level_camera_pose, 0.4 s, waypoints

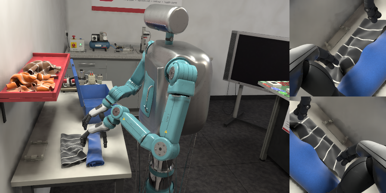R -233 691 1224, -8 100 -2, -95 -9 -31, 88, tips 15 -5 125, 21 98 125, 4 98 126. L -202 693 1057, -9 100 0, 100 9 4, 88, tips 15 5 125, 21 -98 125, 4 -98 125. Base. Camera 768, 2 37 93, 100 -6 0
R442673556492600498405491469088t500500500i500500500m500500500 L449673514491600500600509504088t500500500i500500500m500500500 B500500500

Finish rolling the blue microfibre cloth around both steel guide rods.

R442679555497600499405497469088 L450679516497600500600503504088
